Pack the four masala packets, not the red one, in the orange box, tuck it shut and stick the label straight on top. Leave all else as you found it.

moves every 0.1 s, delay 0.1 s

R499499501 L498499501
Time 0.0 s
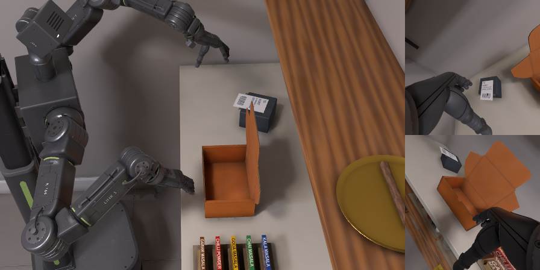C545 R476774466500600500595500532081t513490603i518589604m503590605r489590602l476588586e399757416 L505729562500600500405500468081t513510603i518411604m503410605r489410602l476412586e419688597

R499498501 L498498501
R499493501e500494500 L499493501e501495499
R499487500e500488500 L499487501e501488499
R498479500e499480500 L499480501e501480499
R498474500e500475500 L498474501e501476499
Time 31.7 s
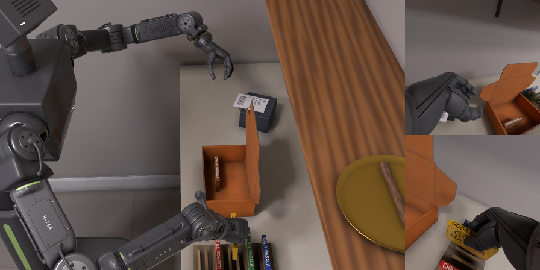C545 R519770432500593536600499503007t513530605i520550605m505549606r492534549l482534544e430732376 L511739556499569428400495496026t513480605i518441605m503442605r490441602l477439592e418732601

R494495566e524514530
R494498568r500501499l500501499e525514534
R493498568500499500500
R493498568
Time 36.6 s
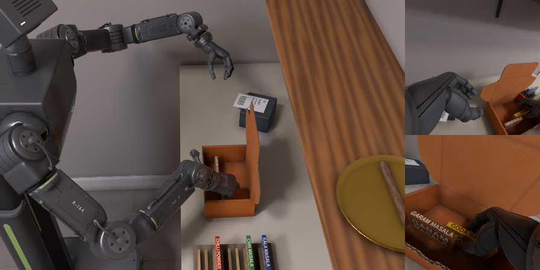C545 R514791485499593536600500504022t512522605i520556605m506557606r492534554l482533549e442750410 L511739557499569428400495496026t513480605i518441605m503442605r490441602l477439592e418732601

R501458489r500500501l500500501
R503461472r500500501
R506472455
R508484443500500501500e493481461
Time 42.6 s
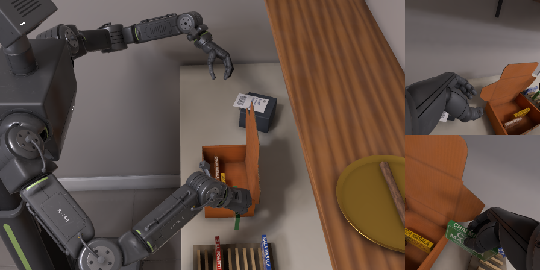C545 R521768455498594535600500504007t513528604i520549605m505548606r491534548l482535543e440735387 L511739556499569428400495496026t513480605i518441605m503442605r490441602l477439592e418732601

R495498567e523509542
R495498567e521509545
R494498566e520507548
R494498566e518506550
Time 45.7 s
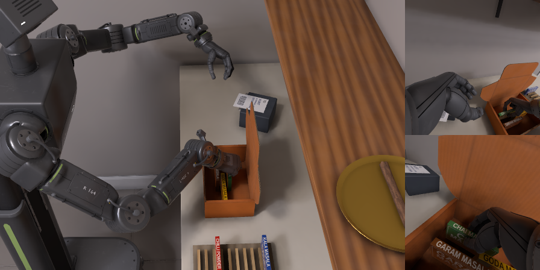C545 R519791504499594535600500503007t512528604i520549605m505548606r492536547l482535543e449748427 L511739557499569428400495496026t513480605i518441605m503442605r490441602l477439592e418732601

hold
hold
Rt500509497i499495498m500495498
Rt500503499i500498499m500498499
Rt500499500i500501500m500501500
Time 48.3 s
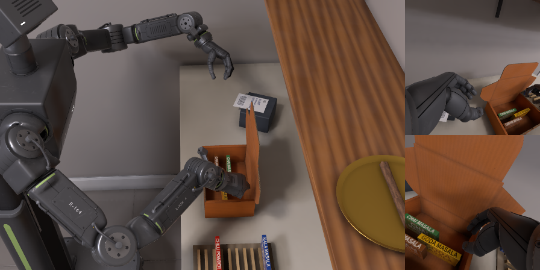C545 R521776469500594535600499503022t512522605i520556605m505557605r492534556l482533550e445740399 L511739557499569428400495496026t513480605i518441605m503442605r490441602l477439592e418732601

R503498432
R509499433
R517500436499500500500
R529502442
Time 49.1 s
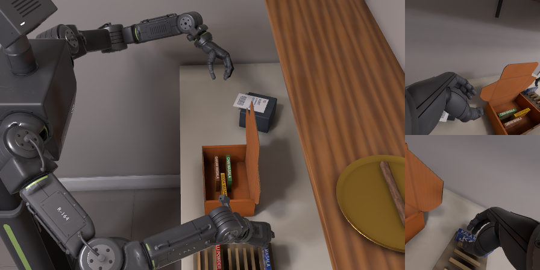C545 R534777431499594534600500504022t512522605i520556605m505557605r492534556l482533550e441732386 L511739556499569428400495496026t513480605i518441605m503442605r490441602l477439592e418732601

R514517490
R503512497
R499507500
hold
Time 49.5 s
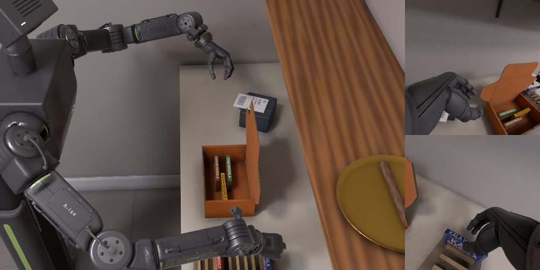C545 R541782425499594534600500504022t512522605i520556605m505557605r492534556l482533550e446732391 L511739556499569428400495496026t513480605i518441605m503442605r490441602l477439592e418732601

R499500500500500500500
hold
R499499500
hold
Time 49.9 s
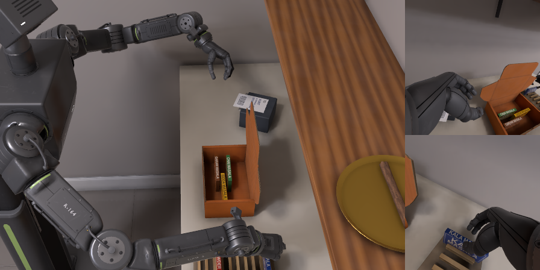C545 R541783425499594534600500504022t512522605i520556605m505557605r492534556l482533550e446732392 L511739556499569428400495496026t513480605i518441605m503442605r490441602l477439592e418732601

hold
hold
R499500501
hold
hold
R498499500
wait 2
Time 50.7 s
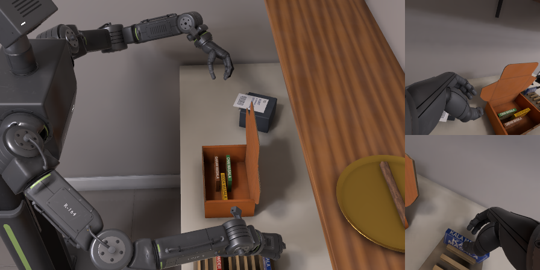C545 R541783426499594534600500503022t512522605i520556605m505557605r492534556l482533550e446732392 L511739556499569428400495496026t513480605i518441605m503442605r490441602l477439592e418732601

hold
R499505499
R499510499500499500500
R499516499
R500518500
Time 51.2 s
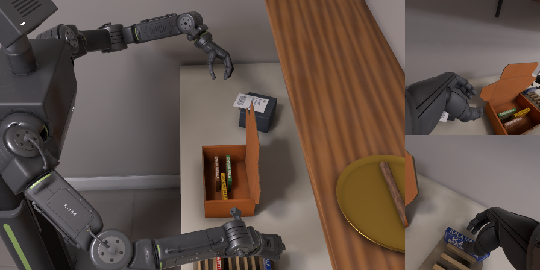C545 R541784426499594534600500504022t512522605i520556605m505557605r492534556l482533550e446733392 L511739556499569428400495496026t513480605i518441605m503442605r490441602l477439592e418732601

R499517500
R499514500
R498509500
hold
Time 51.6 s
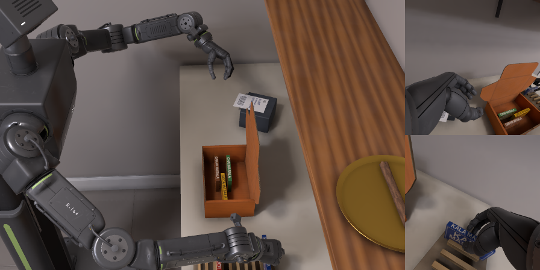C545 R541790426499594534600500504022t512522605i520556605m505557605r492534556l482533550e446735395 L511739556499569428400495496026t513480605i518441605m503442605r490441602l477439592e418732601

hold
R499499500
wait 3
Rt500503500i500498500m500498500
Rt500505500i500496500m500496500
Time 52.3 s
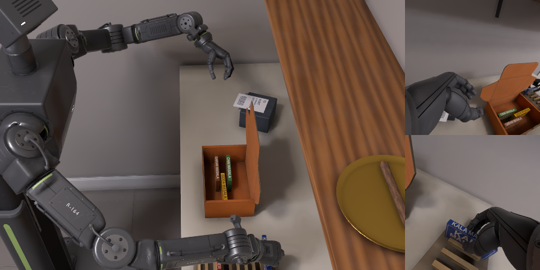C545 R541791426499594534600500504022t512522605i520556605m505557605r492534556l482533550e447735395 L511739556499569428400495496026t513480605i518441605m503442605r490441602l477439592e418732601

Rt500505500i500496500m500496500
Rt500505500i500496500m500496500
Rt500505500i500495500m500496500
Rt500505500m500496500
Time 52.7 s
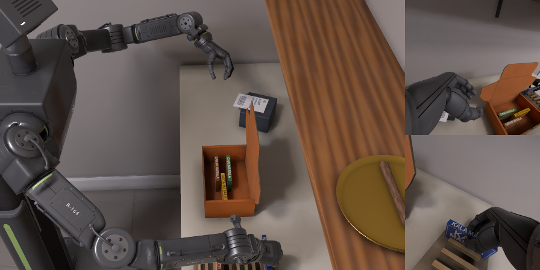C545 R541791426499594534600500504011t512528605i520552605m505552605r492534556l482533550e447735395 L511739556499569428400495496026t513480605i518441605m503442605r490441602l477439592e418732601

Rt501500500i499500500m500495500
Rt501505498i499498499m500499499
Rt501510496i499496498m500498498r500500498l500500499
Rt501514495i499494498m500496497l501500498
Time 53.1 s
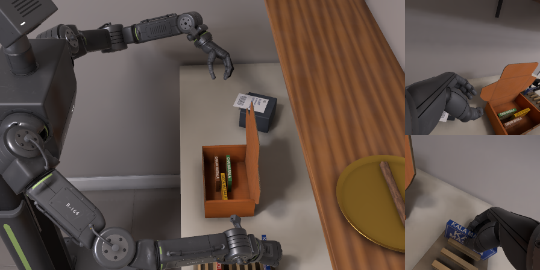C545 R541791426499594534600500504009t513528605i520550605m505550605r492534556l482533550e447735395 L511739556499569428400495496026t513480605i518441605m503442605r490441602l477439592e418732601

R499498500r500500497
R499493500t501511496l501500498
R499485499r500500498l500500498
R498473499m499495498r500500498l500500498
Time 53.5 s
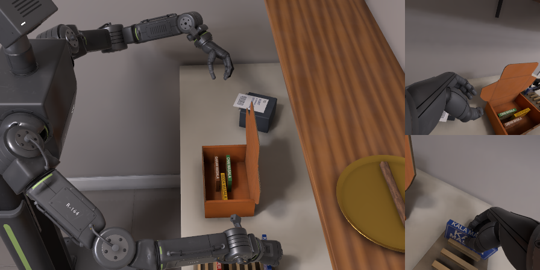C545 R542790426499594534600500504008t513530604i520550605m506550605r492534553l483533547e447735395 L511739556499569428400495496026t513480605i518441605m503442605r490441602l477439592e418732601

R498461500e500484486
R494450503t501511497r500500498l500500498
R488446508
R473457518r500500498l500501498
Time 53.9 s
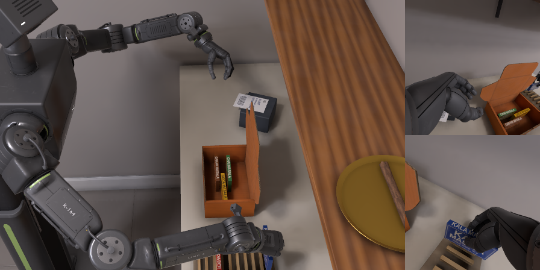C545 R541777426499594534600499504008t512530604i520550605m505550605r492533550l482533545e446731391 L511739556499569428400495496026t513480605i518441605m503442605r490441602l477439592e418732601

R461473529
R455488539
R457496547r500501499l500501499
R468499555
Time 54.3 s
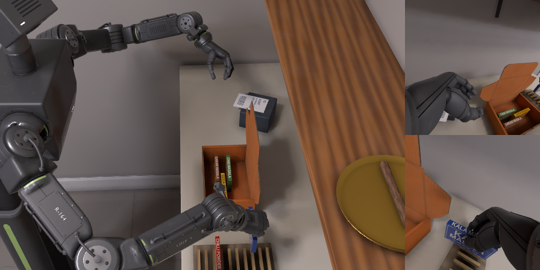C545 R529768436500594533600499504008t512530604i520550605m505550605r492533549l482534543e441729383 L511739556499569428400495496026t513480605i518441605m503442605r490441602l477439592e418732601

R479500561e511511519
R489499565
R494499565r499501499
R497498566
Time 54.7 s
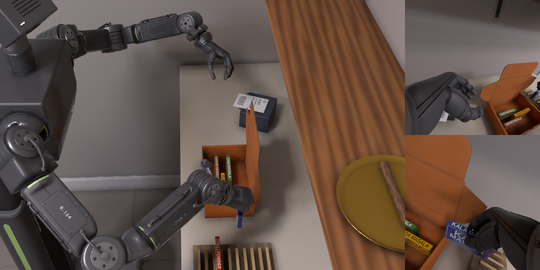C545 R523769453499594534600500504008t512530604i520550605m505550605r492534548l482535543e442732387 L511739556499569428400495496026t513480605i518441605m503442605r490441602l477439592e418732601

R498499565
R499501563
R500504557
R502511540e513505533
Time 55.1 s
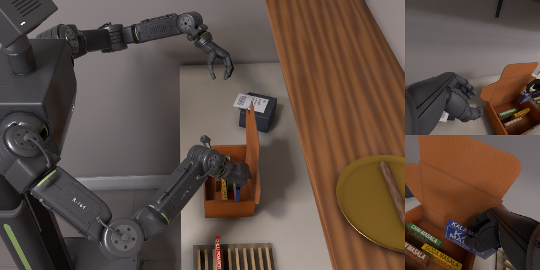C545 R522769478498594534600500504008t512530604i520550605m505550605r491535547l482535543e450736402 L511739557499569428400495496026t513480605i518441605m503442605r490441602l477439592e418732601

R504515521
R503513506
R501507499
hold
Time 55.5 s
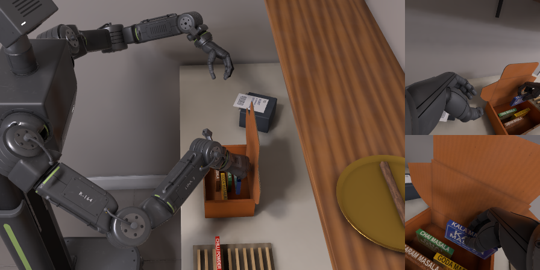C545 R523773486499594534600500504008t512530604i520550605m505550605r491535547l482535543e453738410 L511739557499569428400495496026t513480605i518441605m503442605r490441602l477439592e418732601

hold
hold
hold
hold
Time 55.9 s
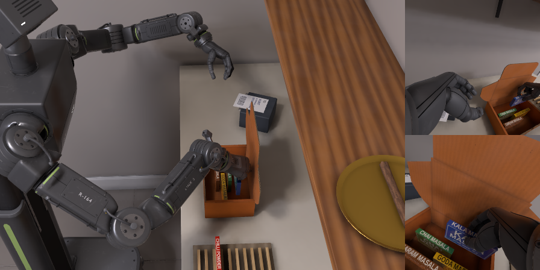C545 R523773486499594534600500504008t512530604i520550605m505550605r491535547l482535543e452738410 L511739557499569428400495496026t513480605i518441605m503442605r490441602l477439592e418732601

R500499498
hold
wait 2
R500507498
R500517498
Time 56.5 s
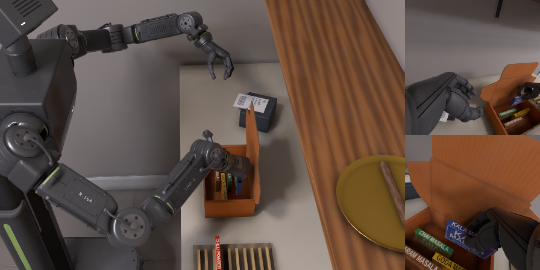C545 R524773485499594534600500504008t512530604i520550605m505550605r491535547l482535543e453738410 L511739557499569428400495496026t513480605i518441605m503442605r490441602l477439592e418732601

R500530498
R500538498
R499540499
R499535499
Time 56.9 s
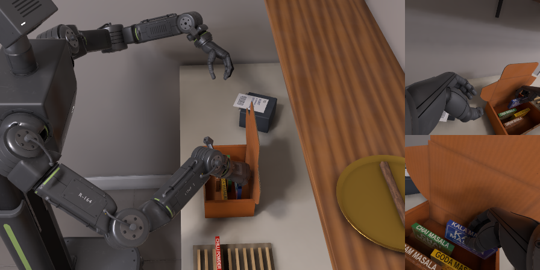C545 R524782485499594534600500504008t512530604i520550605m505550605r491535547l482535543e451741412 L511739557499569428400495496026t513480605i518441605m503442605r490441602l477439592e418732601

R499525499
R499516499
hold
hold
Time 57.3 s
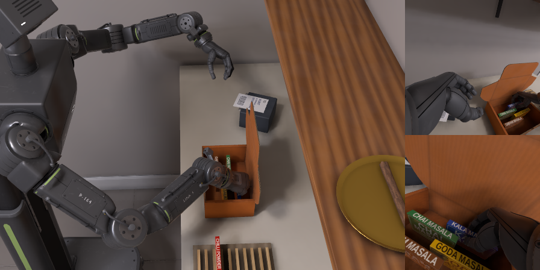C545 R524792485499594534600500504008t512530604i520550605m505550605r491535547l482535543e449745414 L511739557499569428400495496026t513480605i518441605m503442605r490441602l477439592e418732601

hold
Rt500508497i499495498m500496498r500501500
Rt500503499i500498499m500499499
Rt500499500i500501500m500501500r500499500
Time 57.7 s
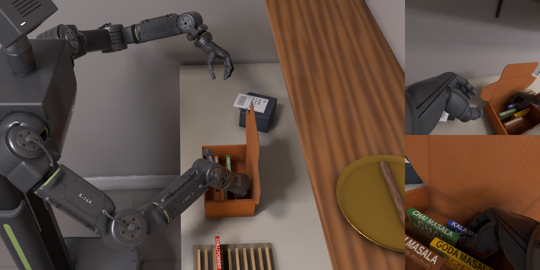C545 R524793485499594534600500504008t512530604i520550605m505550605r491535547l482535543e449745414 L511739557499569428400495496026t513480605i518441605m503442605r490441602l477439592e418732601

Rt500499500i500502500m500502500r500499500
Rt500498500i500502500m500502500
Rt500498500i500503500m500503500
Rt500494500i500505500m500505500r500500501l500500501
Ri500504500
Rm500505501r500499505l500498504
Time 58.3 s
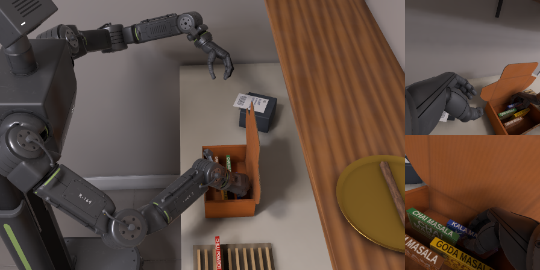C545 R524793485499594534600500504016t512526605i520554605m505554605r491535548l482535543e449745414 L511739557499569428400495496026t513480605i518441605m503442605r490441602l477439592e418732601

Rr500499504l500499503
Rm500503501l501499505
R499495499m500501500r500500502
R499489499m500499500l501499502
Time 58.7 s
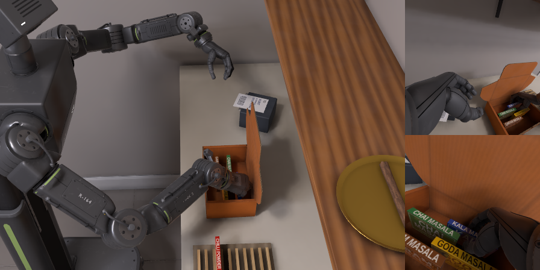C545 R524793485499594534600500504023t512522604i520557605m505559606r491534552l482533547e449745414 L511739557499569428400495496026t513480605i518441605m503442605r490441602l477439592e418732601

R499477499r500500502l500500501
R498466499r500500502l500500501e508487493
R495457500500500498500m500498500e507486490
R491453502501500495500m500499500e505488488
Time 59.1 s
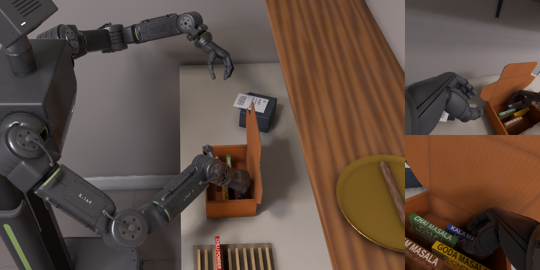C545 R524787485499594534600500504023t512522604i520557605m505558606r492534554l482533549e450743413 L511739557499569428400495496026t513480605i518441605m503442605r490441602l477439592e418732601

R486456505502500490500
R481460508503500485500
R478465509503500482500
R477467509503499481500
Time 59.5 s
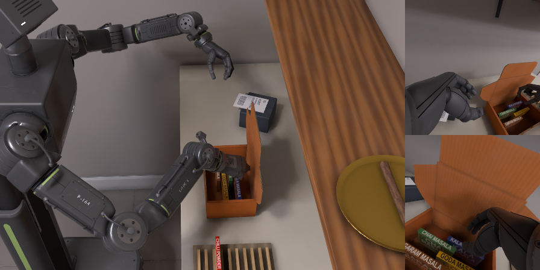C545 R521772487508593535599490504022t512522604i520557605m505557606r492534555l482533550e450741408 L511739557499569428400495496026t513480605i518441605m503442605r490441602l477439592e418732601

R479471508503499483500
R482477507502499486500
R489485505502500491500
R494493502501500495500
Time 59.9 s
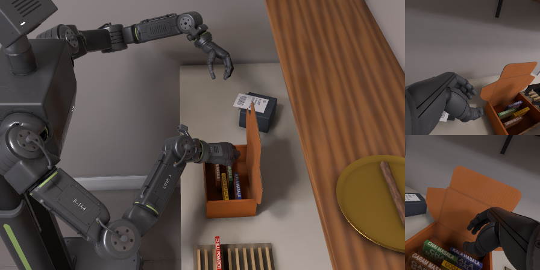C545 R515762490526589538595470504022t512522604i520557605m505557606r492534555l482533550e446744406 L511739557499569428400495496026t513480605i518441605m503442605r490441602l477439592e418732601

hold
hold
hold
hold
Rt501497501i500505502m500502500r500500501
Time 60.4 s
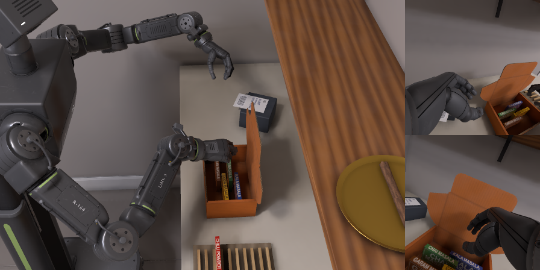C545 R514760491530587539594466504022t512522604i520557605m505557606r492534555l482533550e445745405 L511739557499569428400495496026t513480605i518441605m503442605r490441602l477439592e418732601

Rt500487502i500515503m500510502r500498510l501498505
Rt500476501i499522501m499518502r499510535l501500521
Rt500473498i498525497m499523501r497535545l497520538
Rt501480496i498518496m498522498r498555533l493549532
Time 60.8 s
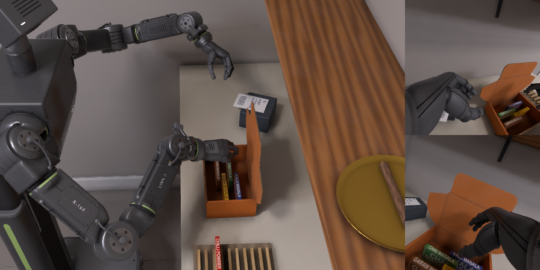C545 R514760491530587539594466504047t512509607i520572608m505567607r491532570l483530558e445745405 L511739557499569428400495496026t513480605i518441605m503442605r490441602l477439592e418732601

Rm499515497r499540513l494549514
Rt500496499r501521500l498532497
Rr500510498l500514494
Rm500501500l500507497
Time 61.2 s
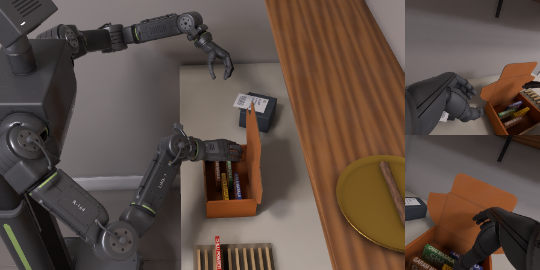C545 R514760491530587539594466504081t513489603i518589604m503589605r490584603l477582588e445745405 L511739557499569428400495496026t513480605i518441605m503442605r490441602l477439592e418732601

hold
R500495499500500499500t500510501i500490501m500493500r500495500l500490505 L497503494501500498500
R501487500500500498500t500511501i500484501m500487500r500488500l500491504 L493510485503501495500
R503476500500500496500t500512501i500485501m500488500r500489500l500491504e508490500 L488520473506502491500
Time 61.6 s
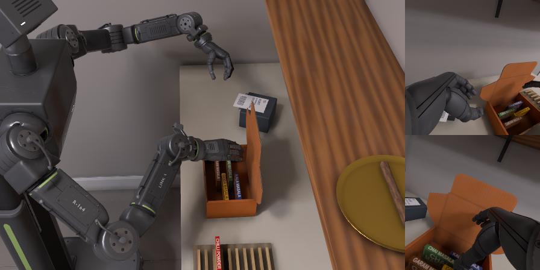C545 R514759491530587539594466504076t513495604i518583605m503585605r489586602l476582589e445745405 L511739556500570428400496496026t513480605i518441605m503442605r490441602l477439592e418733601

R504466500500500495500t500512500i500487500m500488500r500489500l500491502 L484528462508502487500
R505460500500500494500t500512500i500487500m500488500r500489500l500489501 L481533455509503484500
R505457501501500494500t500511500i500488500m500488500r500489500l500490500 L480536452510503483500
R506457501500500493500t500511500i500490500m500488500r500488500 L480537451510504483500
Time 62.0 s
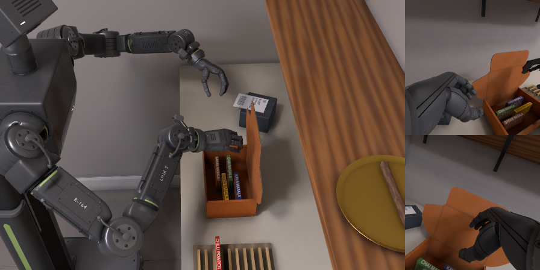C545 R516748491535585539592460504044t513510605i518565605m503569605r489570602l477567593e448741406 L507749544509576435401511499026t513480605i518441605m503442605r490441602l477439592e413737600

R506457501501500493500t500510500i500495500m500489500r500489500l500494499 L480537451510504483500
R508458501500500493500t500505500i500497500m500495500r500494500l500498499e514483504 L481536451509504483500
R512461501500500494500t500504500m500497500r500496500l500496500e514482505 L482535453509503484500
R517468501500500495500t500502499i500498500l500498500e514483506 L486532456507502488500
